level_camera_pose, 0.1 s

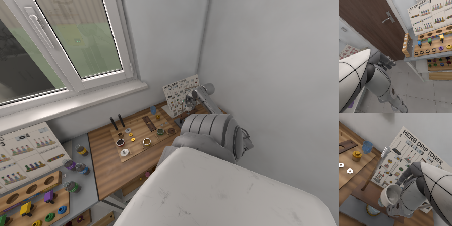R 160 594 693, -1 100 0, -55 -1 83, 34, tips 13 15 134, 16 82 135, 7 48 68, -11 47 60. L -572 402 -387, 0 100 0, 91 0 -41, 104, tips 9 10 133, 25 -112 135, 6 -113 135, -11 -113 131. Base. Head -66 44. Camera 774, 0 70 72, 100 0 0
R540648423499600500445499583034t500500500i500500500m500500500r500500500 L357601153500600500591500459104t500500500i500500500m500500500r500500500 B500500500 E500500

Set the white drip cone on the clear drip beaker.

R540653423499600499445500583018t501512499i501488499r500499500
